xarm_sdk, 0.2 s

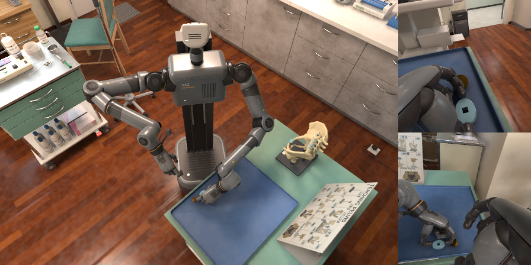R 483 -145 225, -12 44 -89, 99 15 -6, 28, tips 17 16 108, 27 77 109, 6 43 74, -13 40 67. L 543 -39 8, -38 -28 -88, -67 74 5, 25, tips 17 -18 108, 26 -74 109, 6 -44 75, -13 -40 67. Base. Camera 1100 -78 1389, -57 4 -82, 11 99 -3
right.set_servo_cartesian([483.2, -145.2, 225.2, -176.1, -27.2, 96.9])
right.set_gripper_position(245)
right.move_thumb(17.5, 15.8, 107.5)
right.move_index(26.7, 76.7, 109.2)
right.move_middle(5.6, 43.4, 74.4)
right.move_ring(-13.1, 40.3, 66.6)
left.set_servo_cartesian([543.0, -39.3, 7.7, 176.6, -28.0, -136.2])
left.set_gripper_position(218)
left.move_thumb(17.4, -17.9, 107.7)
left.move_index(26.5, -74.2, 108.6)
left.move_middle(5.6, -43.7, 75.1)
left.move_ring(-13.1, -40.2, 66.8)
base.move(0.0, 0.0, 0.0)

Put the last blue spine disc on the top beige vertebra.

right.set_servo_cartesian([483.6, -145.4, 225.0, -176.1, -27.2, 96.9])
right.set_gripper_position(244)
right.move_thumb(17.4, 15.9, 107.5)
right.move_index(26.8, 76.5, 109.2)
right.move_middle(5.6, 43.5, 74.0)
right.move_ring(-13.2, 40.3, 66.7)
left.set_servo_cartesian([542.8, -38.6, 6.0, 176.0, -28.0, -136.0])
left.set_gripper_position(193)
left.move_thumb(17.4, -20.3, 107.6)
left.move_index(26.5, -73.2, 109.1)
